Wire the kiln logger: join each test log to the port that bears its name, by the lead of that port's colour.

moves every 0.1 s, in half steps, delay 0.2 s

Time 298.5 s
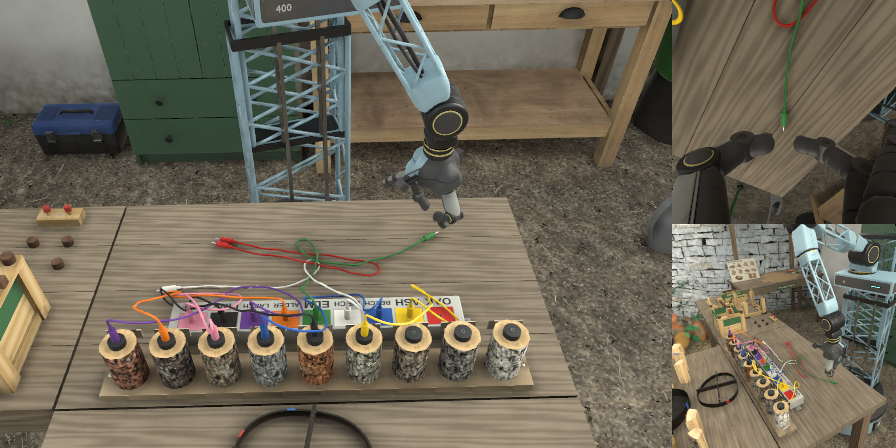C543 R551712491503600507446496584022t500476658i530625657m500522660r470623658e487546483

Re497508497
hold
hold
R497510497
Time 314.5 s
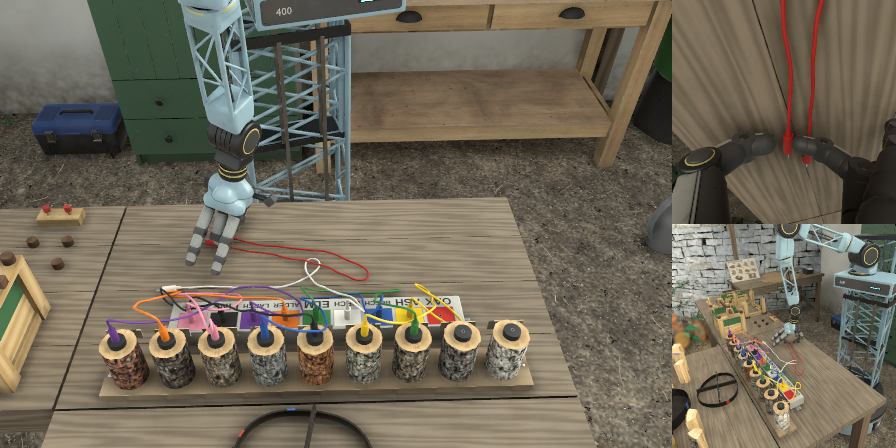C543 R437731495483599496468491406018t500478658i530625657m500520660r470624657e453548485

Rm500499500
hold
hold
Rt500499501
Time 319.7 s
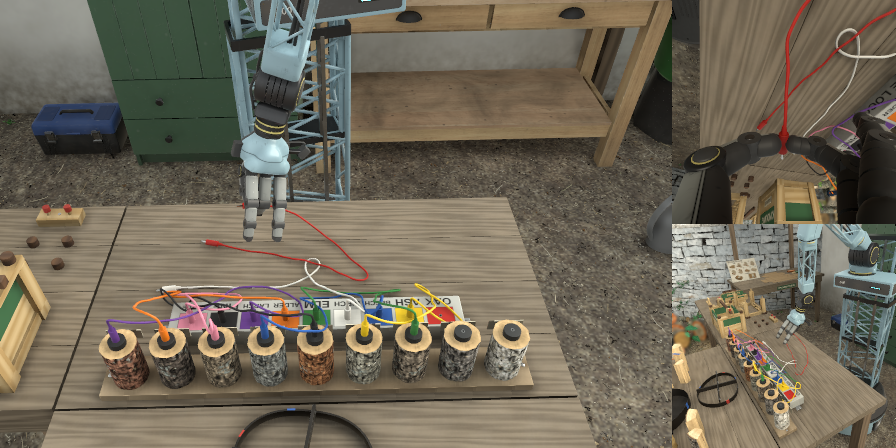C543 R453702487471594481539493408004t500485657i530598675m500512660r470594676e502525498

R537488483506462521500
R538490481506462521500
R538490481504464522500
R537492483507464523500
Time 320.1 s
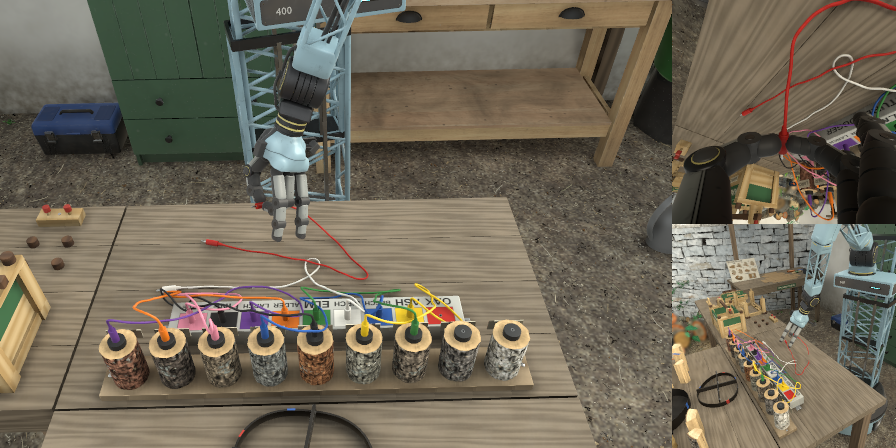C543 R461699483464590474567505426004t500485657i530598675m500512660r470594676e527528505

R539492483507464525500
R541494482507462525500
R541494482507462525500
R542496479510462526500
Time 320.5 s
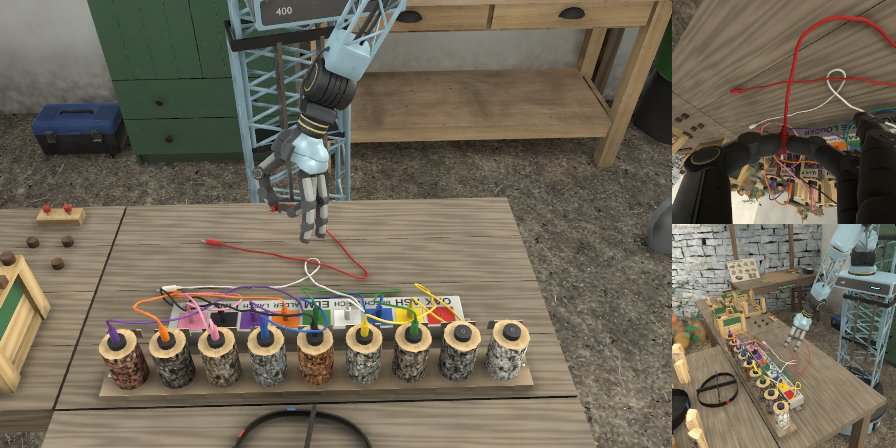C543 R468697479459586468581519445004t500485657i530598675m500512660r470594676e550536517

R544496479511462530500
R546498478511462532500
R550498477512460534500
R551500475515458537500
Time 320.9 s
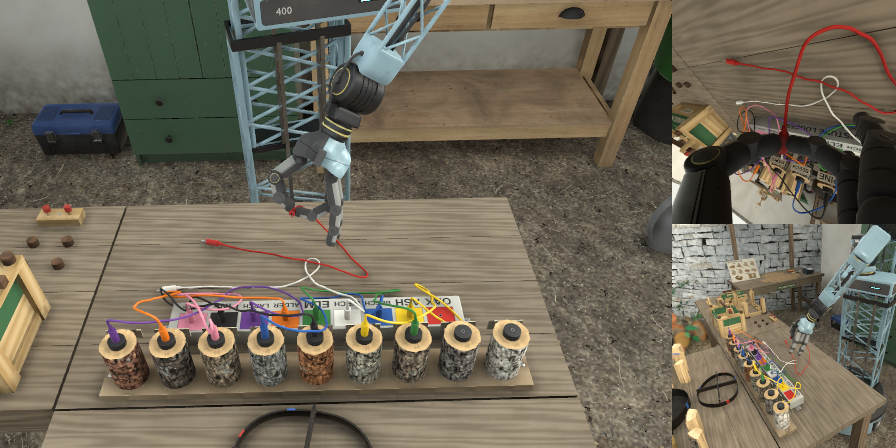C543 R478695474452579461588541475004t500485657i530598675m500512660r470594676e571547532

R555500474516456541500
R562502469520452546500
R570504467524450553500
R571504465527450557500
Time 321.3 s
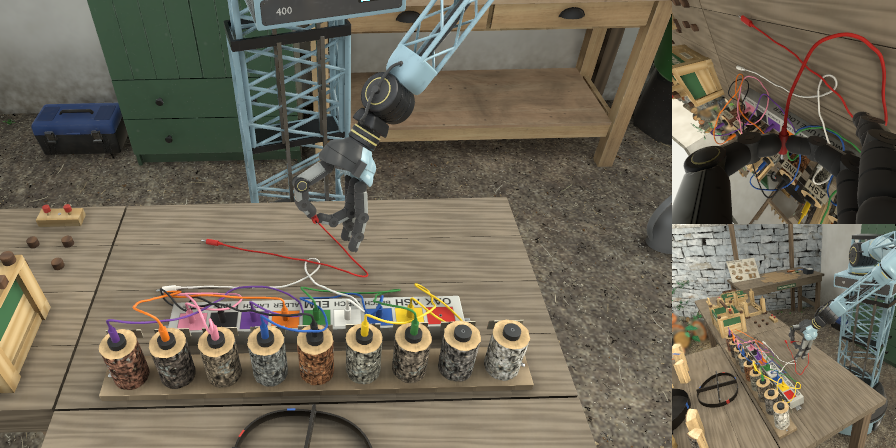C543 R489695469446570453576564507004t500485657i530598675m500512660r470594676e589564554

R573502464527452559500
R570504463528456561500
R571506465531458562500
R571506465531460564500e505572540
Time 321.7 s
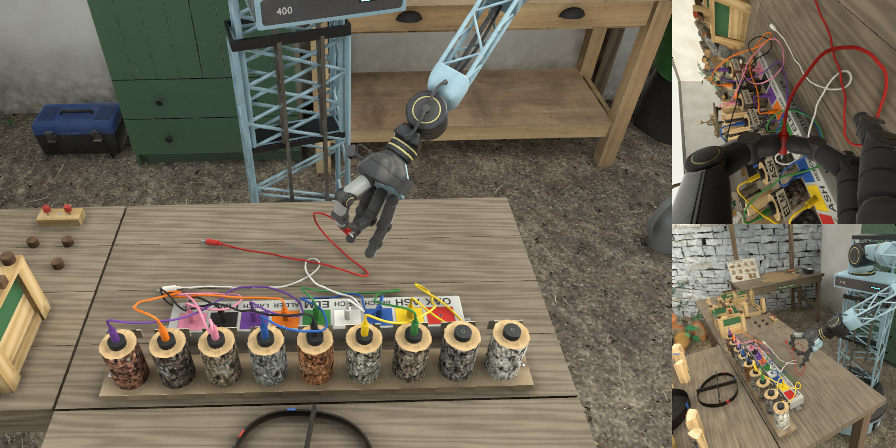C543 R504695461439556445535582545004t500485657i530598675m500512660r470594676e598585574

R570506463532464566500e503566530
R570506463534468567500
R572508462534470567500
R574510462534474567500
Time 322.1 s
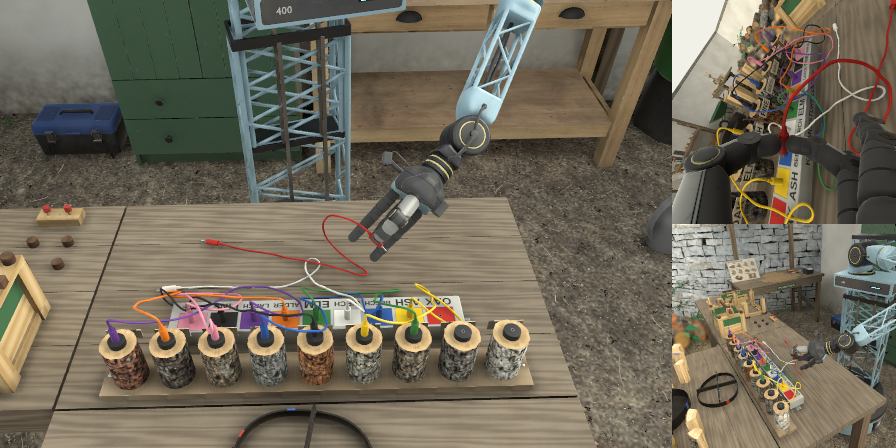C543 R519696453433539437480572567004t500485657i530598675m500512660r470594676e600599583

R576514459534478565500e492532465
R585518450532482561500e488536451
R590528445528486554500e483544440
R568544441519492536500e476556432
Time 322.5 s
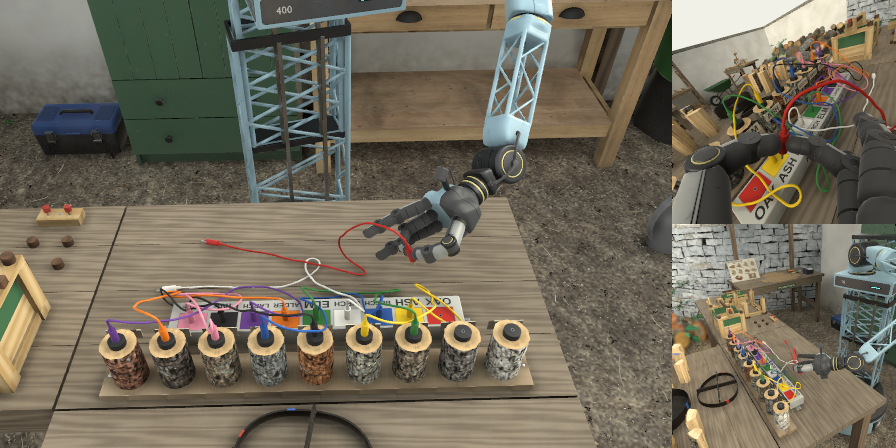C543 R533697446430524433443537573004t500485657i530598675m500512660r470594676e599606577

R537560439509496518500
R506558455504496507500
R490542474
R489520491
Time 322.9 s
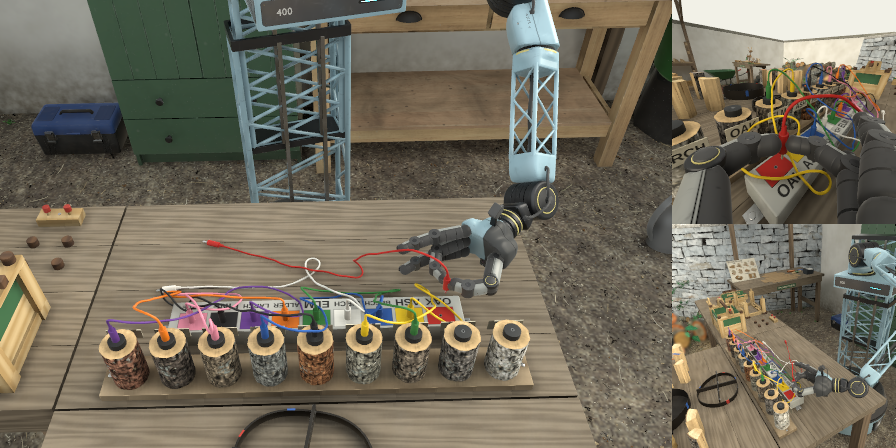C543 R550706432429512431430500572004t500485657i530598675m500512660r470594676e594617563

Rt500520487i500499500m500468476
R496502499499500498500
hold
Ri500498501
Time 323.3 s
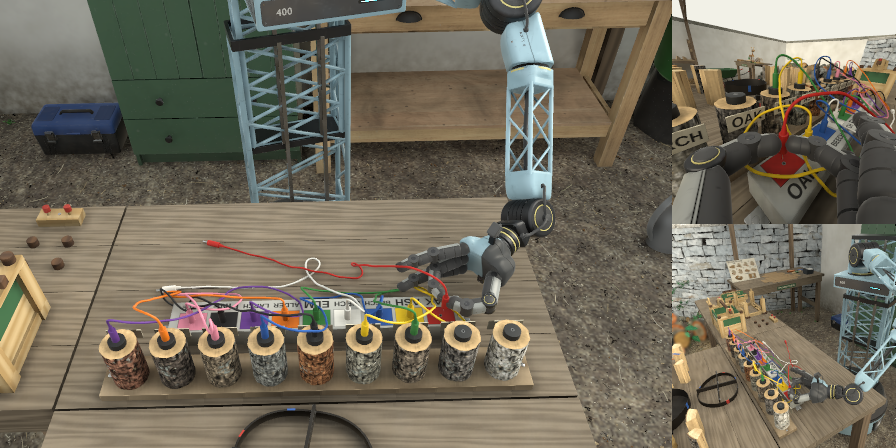C543 R549711429430512430429499571004t500485657i530598676m500512660r470594676e591622560

hold
hold
Re498492494
Re497482482
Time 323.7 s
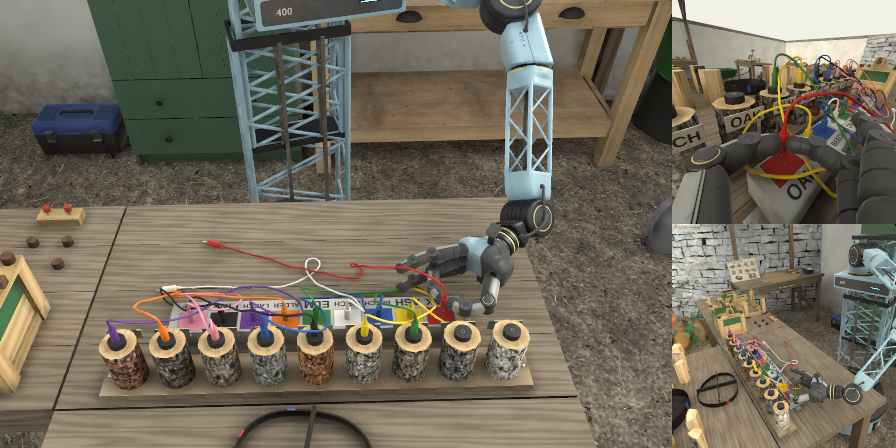C543 R549711429430512430429500571004t500485657i530596676m500512660r470594676e591622559

Re497478474
Re497482476
R501500502497500503500
R501502502
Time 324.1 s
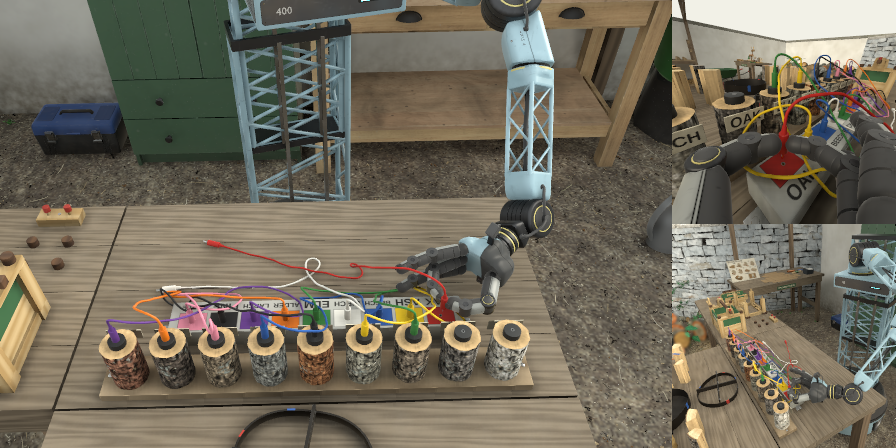C543 R549712429430512430429500571004t500485657i530595677m500512660r470594676e591619556

R501504504495500504500
R501504502495500504500
R501508502497500503500
R500508500
